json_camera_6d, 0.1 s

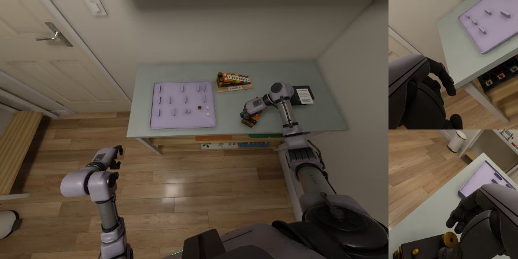R 326 -77 788, 0 36 93, -98 20 -8, 31, tips 15 24 124, 23 70 126, 5 70 125, -11 40 66, -27 38 59. L -359 142 629, 0 36 93, 15 92 -36, 15, tips 15 -25 109, 23 -67 109, 5 -43 74, -11 -40 66, -27 -38 59. Base. Head -17 69. Camera 784, 0 -36 -93
{"right": {"position": [0.326, -0.077, 0.788], "rotation": [0.210, 0.912, -0.352, -0.978, 0.195, -0.079], "gripper": 0.031, "thumb": [0.015, 0.024, 0.124], "index": [0.023, 0.070, 0.126], "middle": [0.005, 0.070, 0.125], "ring": [-0.011, 0.040, 0.066], "little": [-0.027, 0.038, 0.059]}, "left": {"position": [-0.359, 0.142, 0.629], "rotation": [0.989, -0.136, 0.053, 0.146, 0.922, -0.359], "gripper": 0.015, "thumb": [0.015, -0.025, 0.109], "index": [0.023, -0.067, 0.109], "middle": [0.005, -0.043, 0.074], "ring": [-0.011, -0.040, 0.066], "little": [-0.027, -0.038, 0.059]}, "base": [0.000, 0.000, 0.000], "head": [-0.299, 1.201]}

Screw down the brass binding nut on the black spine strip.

{"right": {"position": [0.326, -0.078, 0.788], "rotation": [0.208, 0.912, -0.354, -0.978, 0.194, -0.077], "gripper": 0.031, "thumb": [0.015, 0.024, 0.124], "index": [0.022, 0.069, 0.125], "middle": [0.005, 0.069, 0.125], "ring": [-0.011, 0.040, 0.066], "little": [-0.027, 0.038, 0.059]}, "left": {"position": [-0.359, 0.142, 0.629], "rotation": [0.989, -0.136, 0.052, 0.146, 0.922, -0.359], "gripper": 0.015, "thumb": [0.015, -0.025, 0.109], "index": [0.023, -0.067, 0.109], "middle": [0.005, -0.043, 0.074], "ring": [-0.011, -0.040, 0.066], "little": [-0.027, -0.037, 0.059]}, "base": [0.000, 0.000, 0.000], "head": [-0.296, 1.201]}
